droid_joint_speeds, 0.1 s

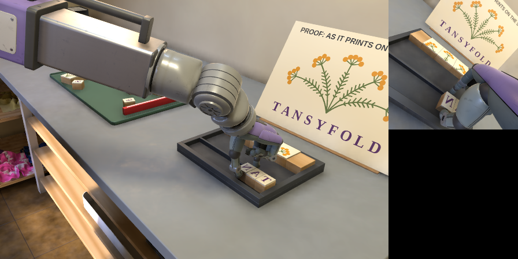R joints 48 76 158 36 -55 -64, 578 -443 36, 3 2 -100, 100 0 3, 18, tips 16 17 121, 16 68 123, 7 32 70, -8 29 65, -17 31 57. Torso joints 710. Base. Camera 99 -868 443, 55 70 -46, 79 -61 2

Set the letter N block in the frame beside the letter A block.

[0.00, 0.00, 0.000, 0.00, 0.00, 0.00, 0.72, 0.000, 0.000, 0.000, -0.011, -0.006, 0.002, 0.000, -0.010, 0.025, 0.000, 0.000, 0.000, 0.010, 0.000, 0.053, 0.000, 0.000, 0.000, 0.00]
